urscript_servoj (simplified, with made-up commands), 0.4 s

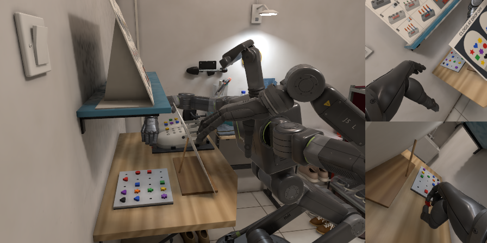R joints 98 59 -77 108 118 -58 -41, 485 -142 68, 4 19 -98, 13 97 19, 2, tips 17 35 106, 18 59 107, 7 44 68, -10 41 61, -21 40 55. L joints 96 104 -34 120 122 -76 -2, 354 363 279, 24 -14 -96, -83 48 -28, 96, tips 15 12 123, 21 -106 124, 4 -106 125, -13 -107 122, -28 -104 102. Torso joints 131. Base. Camera 569 913 514, -19 -94 -29, -98 20 -1
right: servoj([1.7108, 1.0344, -1.3514, 1.8882, 2.0565, -1.0136, -0.7077])
right: rq_move(251)
right: set_thumb([0.017, 0.035, 0.106])
right: set_index([0.018, 0.059, 0.107])
right: set_middle([0.007, 0.044, 0.068])
right: set_ring([-0.010, 0.041, 0.061])
right: set_little([-0.021, 0.040, 0.055])
left: servoj([1.6803, 1.8116, -0.5991, 2.0882, 2.1324, -1.3232, -0.0312])
left: rq_move(0)
left: set_thumb([0.015, 0.012, 0.123])
left: set_index([0.021, -0.106, 0.124])
left: set_middle([0.004, -0.106, 0.125])
left: set_ring([-0.013, -0.107, 0.122])
left: set_little([-0.028, -0.104, 0.102])
set_torso([0.131])
set_base([0.000, 0.000, 0.0000])

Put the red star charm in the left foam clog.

right: servoj([1.7497, 1.2580, -1.3517, 2.1050, 1.8778, -0.9017, -0.3703])
right: rq_move(253)
right: set_thumb([0.017, 0.036, 0.105])
right: set_index([0.018, 0.058, 0.106])
right: set_middle([0.007, 0.044, 0.067])
right: set_ring([-0.011, 0.042, 0.060])
right: set_little([-0.021, 0.040, 0.054])
left: servoj([1.6797, 1.8109, -0.5987, 2.0883, 2.1314, -1.3235, -0.0308])
set_base([0.000, 0.000, 0.0002])
